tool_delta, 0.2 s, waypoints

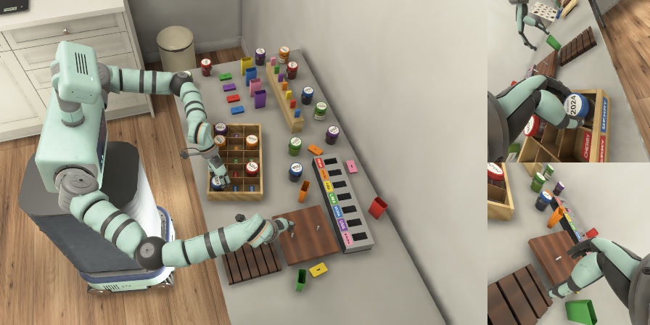R 107 1175 531, 0 100 0, 82 0 58, 72, tips 12 -3 105, 18 81 105, 3 82 105. L -87 1232 763, -1 100 -1, -71 0 71, 39, tips 13 -11 105, 18 -64 105, 4 -62 105. Base. Camera 2158, 0 82 57, 100 0 0

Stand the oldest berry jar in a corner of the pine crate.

R500500500500500500501t500500500i500500500m500500500 L500500501500500500504t500503500i500497500m500497500 B500500500
